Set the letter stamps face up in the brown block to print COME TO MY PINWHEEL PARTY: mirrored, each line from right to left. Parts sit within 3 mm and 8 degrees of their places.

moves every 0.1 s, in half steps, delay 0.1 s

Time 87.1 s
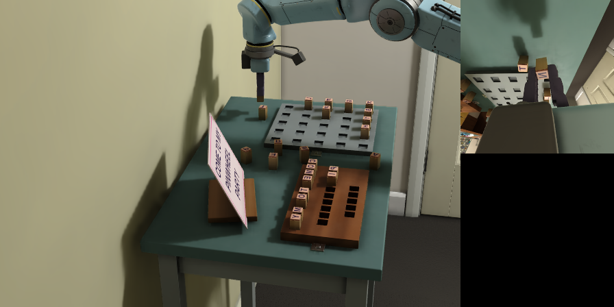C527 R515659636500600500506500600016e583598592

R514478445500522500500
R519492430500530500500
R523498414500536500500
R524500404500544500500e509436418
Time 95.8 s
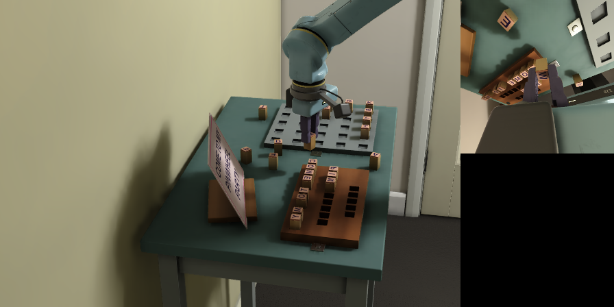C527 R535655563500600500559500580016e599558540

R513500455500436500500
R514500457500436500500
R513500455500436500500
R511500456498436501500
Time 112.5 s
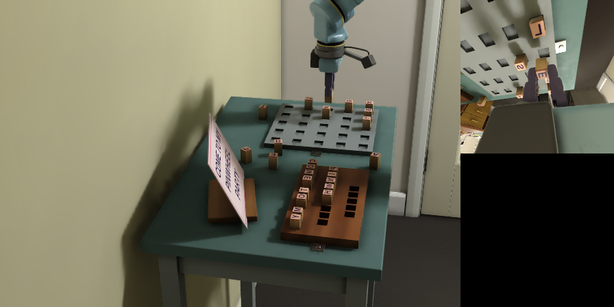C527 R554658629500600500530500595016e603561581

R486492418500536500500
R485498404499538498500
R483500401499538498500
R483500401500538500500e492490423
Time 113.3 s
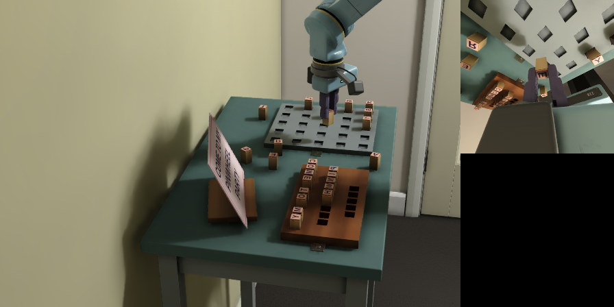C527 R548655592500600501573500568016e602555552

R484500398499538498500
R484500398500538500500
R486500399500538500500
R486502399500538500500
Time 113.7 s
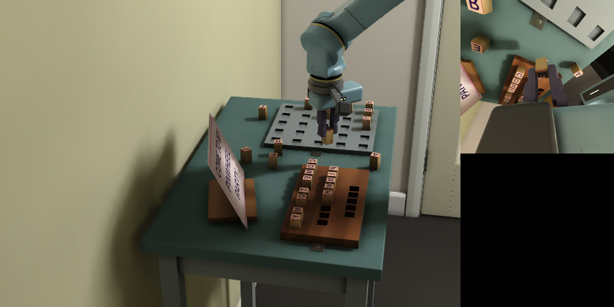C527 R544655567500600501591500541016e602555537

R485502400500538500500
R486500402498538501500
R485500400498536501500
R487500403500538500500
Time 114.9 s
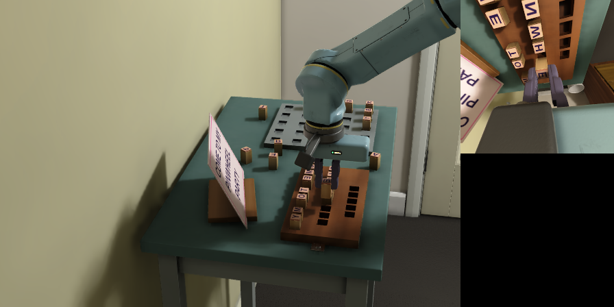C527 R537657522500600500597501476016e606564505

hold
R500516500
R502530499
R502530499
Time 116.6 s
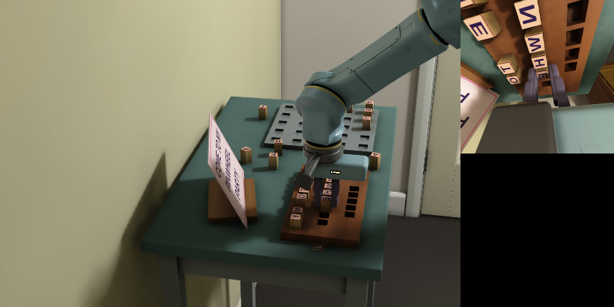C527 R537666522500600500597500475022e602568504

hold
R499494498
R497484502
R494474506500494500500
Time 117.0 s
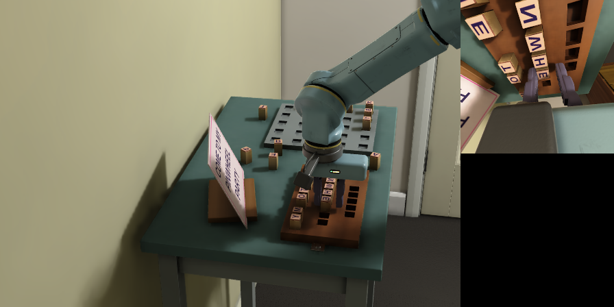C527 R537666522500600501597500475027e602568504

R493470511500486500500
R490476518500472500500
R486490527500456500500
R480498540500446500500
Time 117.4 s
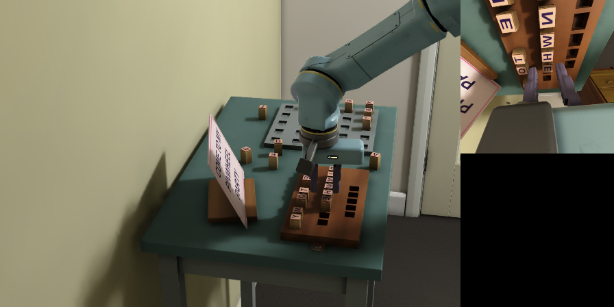C527 R535660525500600501600500491027e603566507

R475500552500440500500
R471500561500436500500
R467500571500436500500
R464500580500436500500
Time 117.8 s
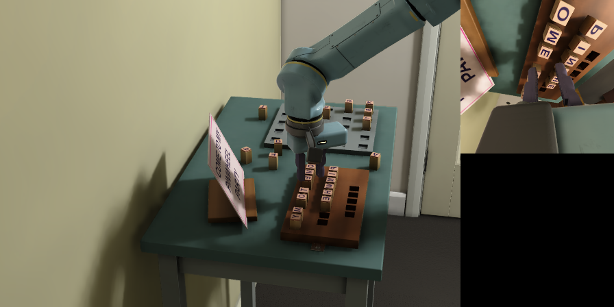C527 R529660537500600501593500536027e598565519

R463500583500434500500
R465500579500436500500
R470500571500436500500
R476500561500436500500
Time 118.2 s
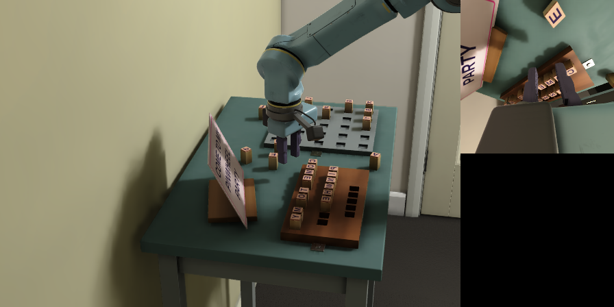C527 R522660554500600500565500576027e591567534

R482500548501440502500
R486502539501448502500
R490504527500460500500
R494506517500474500500
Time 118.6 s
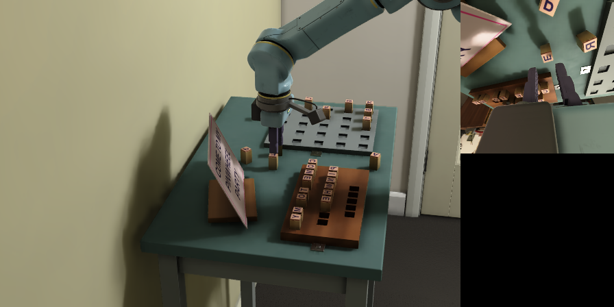C527 R518660563500600501532499595027e588569545

R497508507500488500500
R498508501
hold
hold
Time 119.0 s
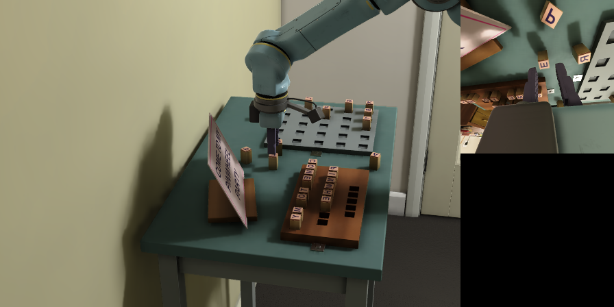C527 R517662566500600501520499598027e587571548

hold
R500512500
R501524502
R501528502
R501522502500500500485
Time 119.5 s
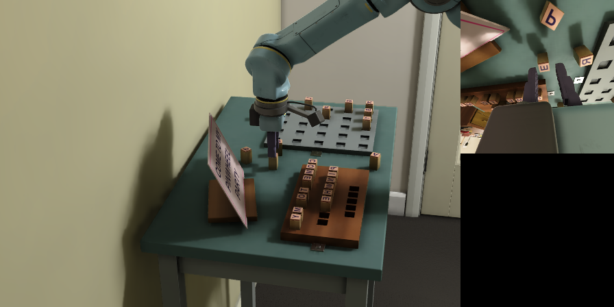C527 R517665566500600501521499598027e586572548

R499514503
hold
R501502502
hold
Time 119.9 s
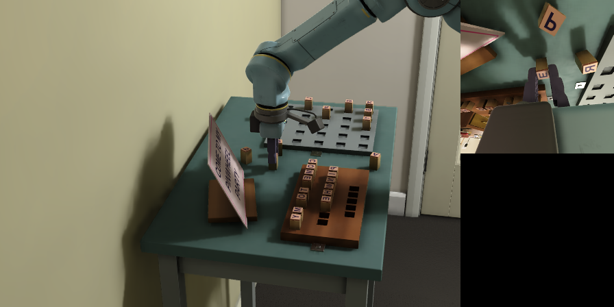C527 R517668566500600501521499598017e585573549

hold
R500480500500500500490
R500462500
R502456499500498500500
R503464493500492500500e514482492
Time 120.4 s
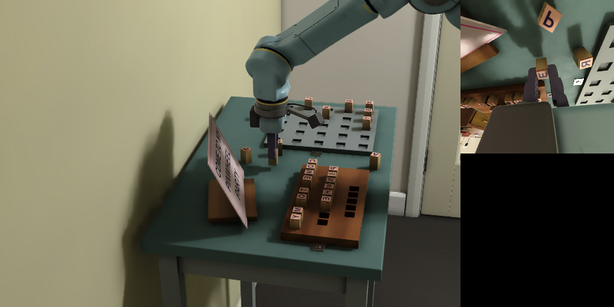C527 R517664566500600501521499598016e586571549

R508468482500478500500e516480488
R514470468500464500500
R522480454500452500500
R527492440500442500500
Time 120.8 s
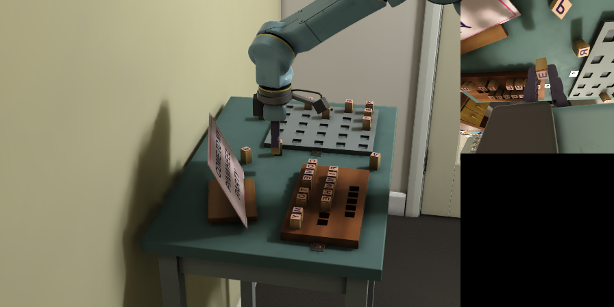C527 R519656562500600501505499600016e590567547

R535498421500436500500
R537500410500436500500
R541500404500436500500
R541500404500436500500
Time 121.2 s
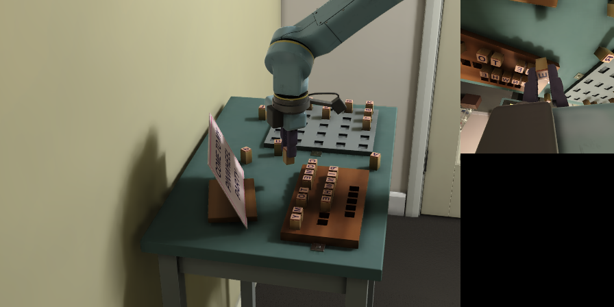C527 R526655547500600501460499592016e596561543

R539498409500436500500
R539500414500436500500
R531500428500438500500
R527500440500440500500
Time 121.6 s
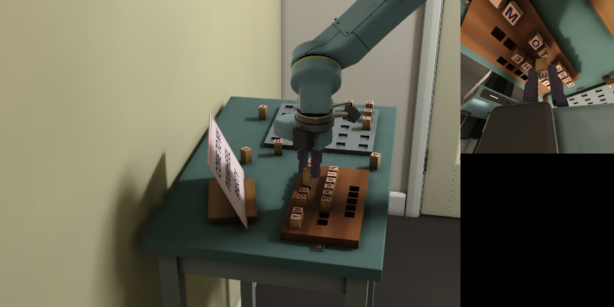C527 R535655526499600501422499562016e601557538

R518504457500450500500
R513504471500462500500
R507508484500478500500
R503510493500492500500
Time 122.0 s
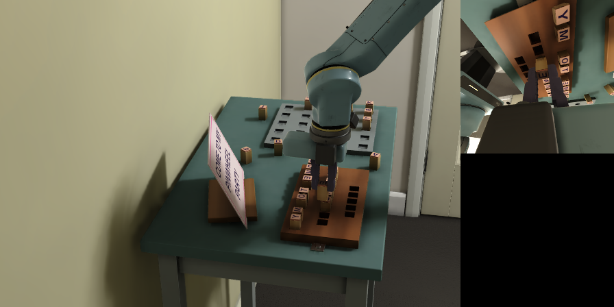C527 R539656517499600501405499531016e602556536

hold
hold
hold
R500516500
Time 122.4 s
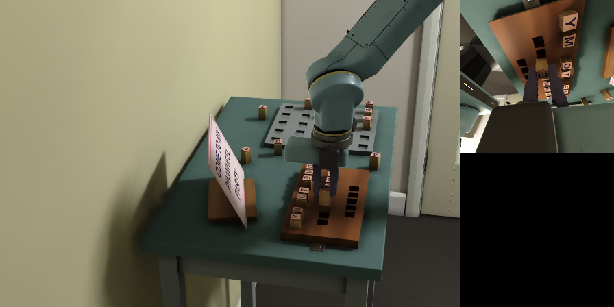C527 R539657515499600501403499525016e601556536

R500530500
R498532501
R498522501
R500518500
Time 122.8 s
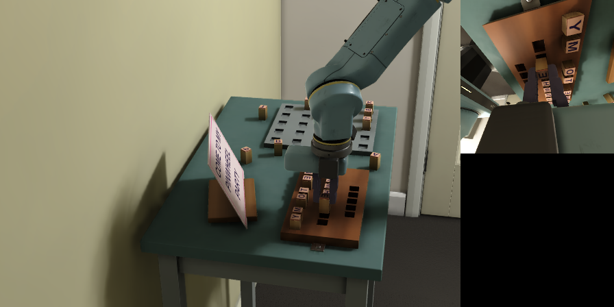C527 R539662515499600501403499525016e599558535

R500520500
R500528500
R500536500
R500518500500500500500
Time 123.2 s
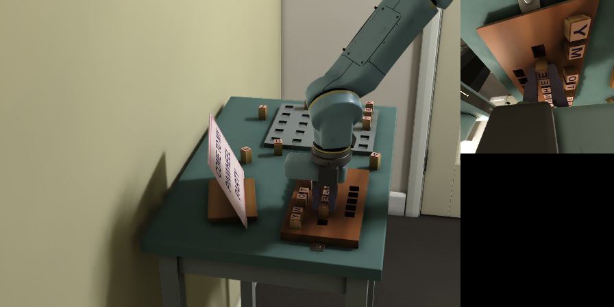C527 R539665515499600500403499525016e597560535

R500502500
R501500502
hold
hold
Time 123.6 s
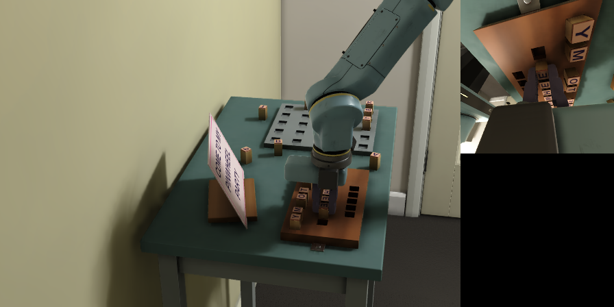C527 R539666515499600500403499525016e597560535

R500500500500500500511
hold
hold
hold
hold
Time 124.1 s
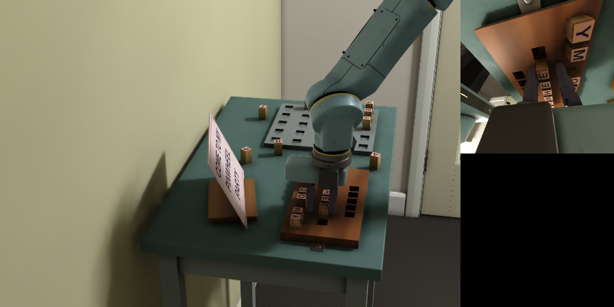C527 R539666515499600500403499525027e597560535

hold
R502494499
R504484500
R504474502
R501472506
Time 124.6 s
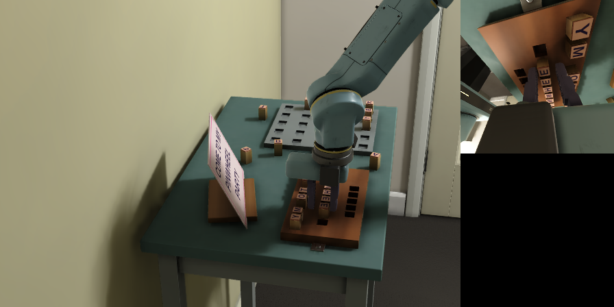C527 R540664515499600500403499525027e598559535

R501478518
R502488534
R503498556
R503502575
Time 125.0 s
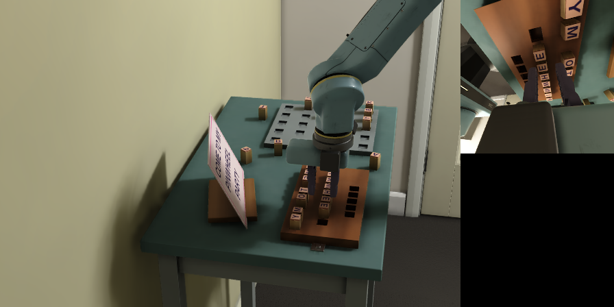C527 R540660520499600500403499525027e601556538

R505500590
R503498598
R504500605e507494547
R505500606
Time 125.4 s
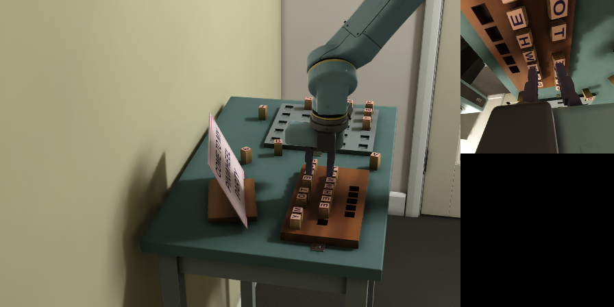C527 R541660540499600500403499525027e602555548

R505500606
R505500606
R505502606
R504500605
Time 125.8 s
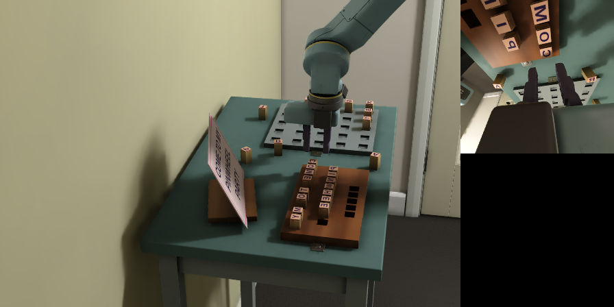C527 R542660564499600500403499525027e604554559

R505500606
R503500607
R504502605
R503500603
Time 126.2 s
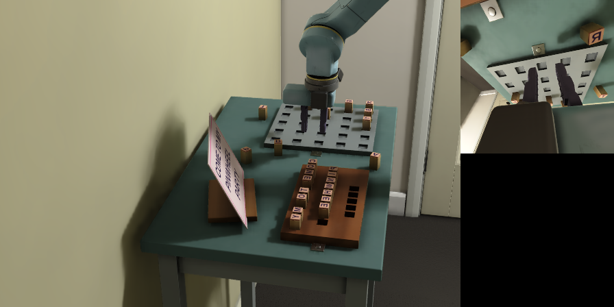C527 R544660584499600500403499525027e605556572

R505500606501500497500
R505500606
R505500602500500500500
R506500604
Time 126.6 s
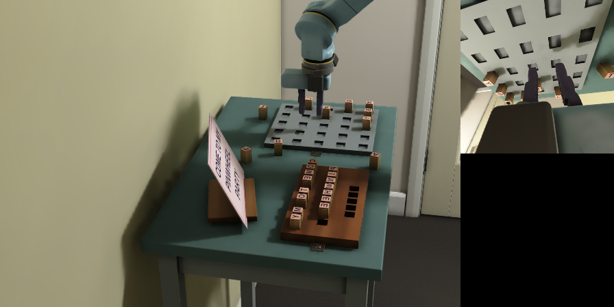C527 R545660610500600500403500525027e606560584

R503500596
R503500587
R503500568
R503500547
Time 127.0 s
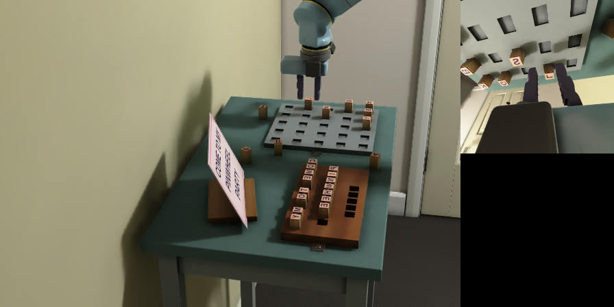C527 R546660630500600500403500525027e607565594

R501502530
R499502514
hold
R500502500
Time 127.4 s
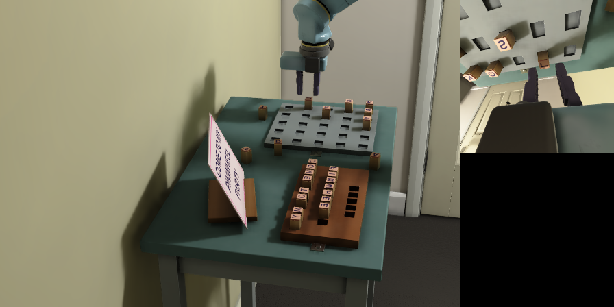C527 R546660635500600500403500525027e607568598

hold
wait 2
R500512500
R500524500
R498528501
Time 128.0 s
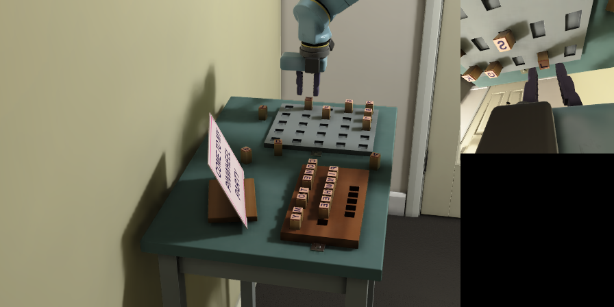C527 R546662635500600500403500525027e606569599

R498522501500500500484
R497514502
hold
R497500499
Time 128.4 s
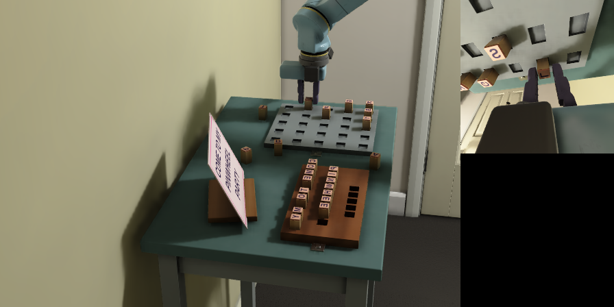C527 R546667635500600500403500525018e605571600

hold
R500500500
R500500500500500500490
hold
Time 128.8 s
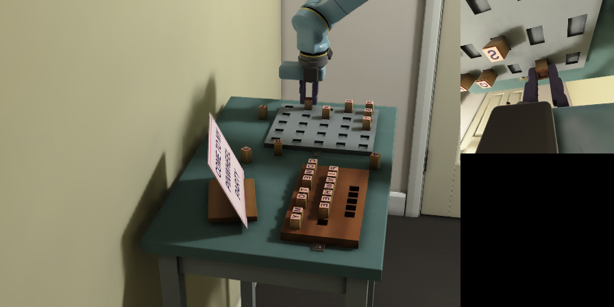C527 R545667635500600500403500525016e605571600

R500500500
hold
hold
R500486500
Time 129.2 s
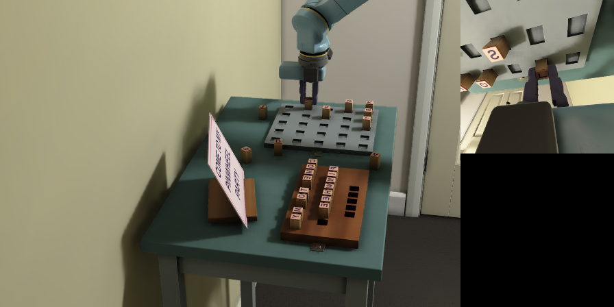C527 R545667635500600500403500525016e605571600

R502470499
R500460493
R499460482
R496466463
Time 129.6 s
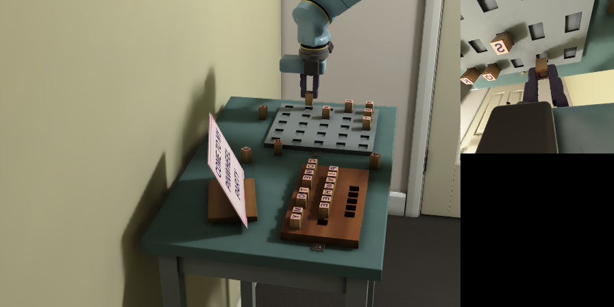C527 R546662635500600500403500525016e606569598

R497476444e502470460
R496488423
R496496407
R494500399
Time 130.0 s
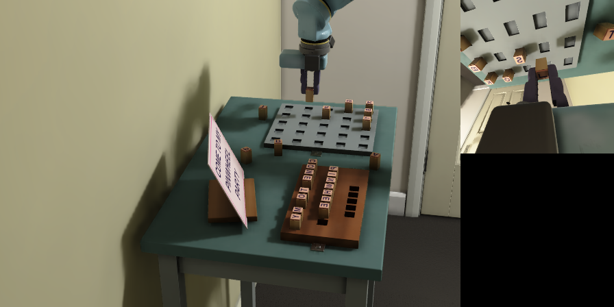C527 R545656626500600500403500525016e607562590

R494500396
R493500395
R494498396
R494498396
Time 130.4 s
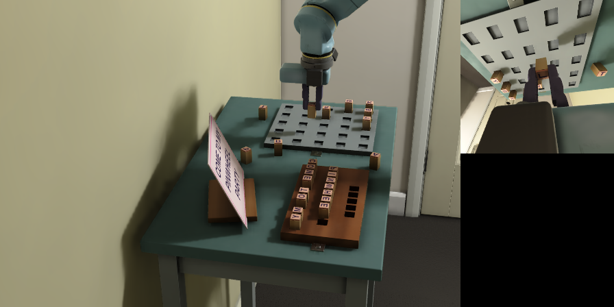C527 R543656601500600500403500525016e607557579

R495500394
R493500395
R493500395
R493500395
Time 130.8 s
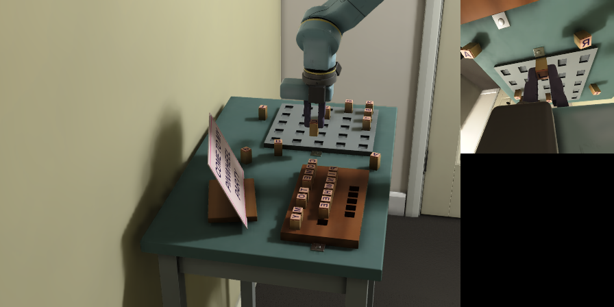C527 R542656580500600500403500525016e606554568

R496500395
R496500395
R494500396
R494500392
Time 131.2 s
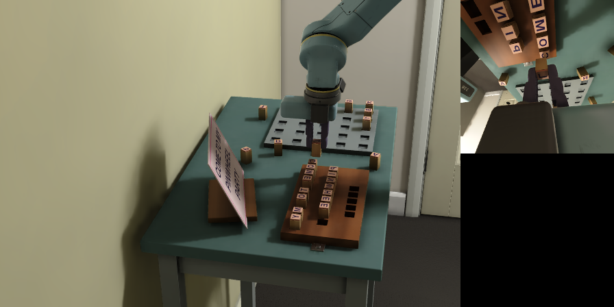C527 R541656555500600500403500525016e604553557

R493500395
R493500395
R494500396
R495500405e493510446
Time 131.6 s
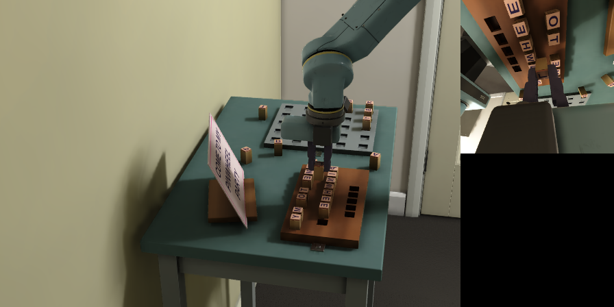C527 R539656534500600500403500525016e602554545

R497500416498498501500
R497502432
R497506455
R497508476
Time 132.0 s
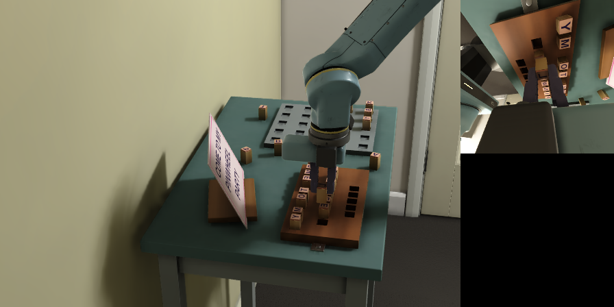C527 R538656514499600500403499524016e601557536

R499508491
hold
R500502500
hold
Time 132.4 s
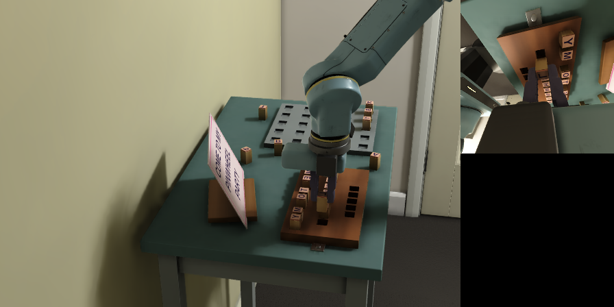C527 R538657510499600499403499524016e600558534

hold
R500516500
R502530499
R502532499501502497500
R500522500
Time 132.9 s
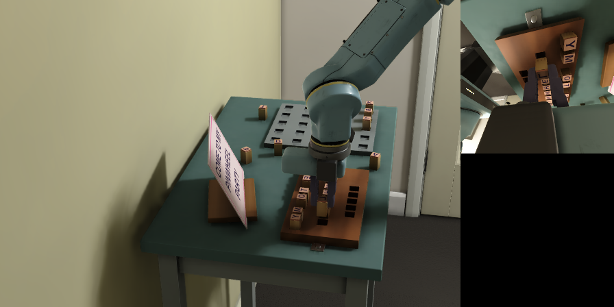C527 R538661510499600499403499524016e599559533

R498518501500500500500
R500520500
R500530500
R500536500
